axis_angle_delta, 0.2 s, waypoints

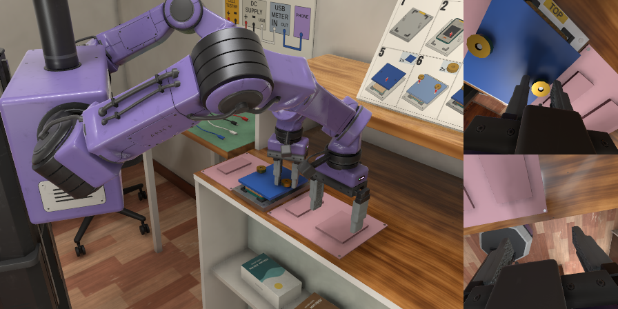R 548 -213 115, 0 0 -100, 42 -91 0, 94. L 540 41 51, 0 0 -100, 81 -59 0, 35. Base. Camera 154 -894 654, 22 86 -46, 97 -26 -2

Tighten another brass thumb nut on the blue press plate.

right position: 0.0 0.0 0.0; rotation: 0.93 -0.09 0.35 0.3
left position: 0.0 -0.1 0.0; rotation: 0.01 -0.02 -1.00 0.3
base: 0.0 0.0 0.1
